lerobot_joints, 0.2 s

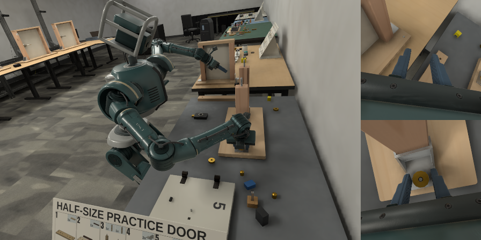R joints 65 36 -68 83 92 -74 -50, 521 -103 785, -1 51 -86, 100 -1 -1, 37. L joints 58 120 -67 126 59 -38 56, 374 553 935, 70 31 -65, 41 -91 1, 38. Torso joints 282. Base. Camera 568 -900 1378, -32 82 -48, 95 29 -14
{"right_j1.pos": 64.6, "right_j2.pos": 36.2, "right_j3.pos": -67.9, "right_j4.pos": 83.4, "right_j5.pos": 92.3, "right_j6.pos": -73.8, "right_j7.pos": -49.5, "right_grip.pos": 34, "left_j1.pos": 57.5, "left_j2.pos": 120.0, "left_j3.pos": -67.5, "left_j4.pos": 125.5, "left_j5.pos": 58.7, "left_j6.pos": -38.1, "left_j7.pos": 56.2, "left_grip.pos": 34, "t1.pos": 282.3, "forward.pos": 0.0, "left.pos": 0.0, "turn_left.pos": 0.0}

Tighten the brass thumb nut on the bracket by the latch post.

{"right_j1.pos": 68.5, "right_j2.pos": 27.1, "right_j3.pos": -68.5, "right_j4.pos": 66.6, "right_j5.pos": 98.7, "right_j6.pos": -88.9, "right_j7.pos": -82.2, "right_grip.pos": 34, "left_j1.pos": 57.5, "left_j2.pos": 120.0, "left_j3.pos": -67.5, "left_j4.pos": 125.5, "left_j5.pos": 58.7, "left_j6.pos": -38.0, "left_j7.pos": 56.2, "left_grip.pos": 34, "t1.pos": 282.2, "forward.pos": 0.0, "left.pos": 0.0, "turn_left.pos": 0.0}
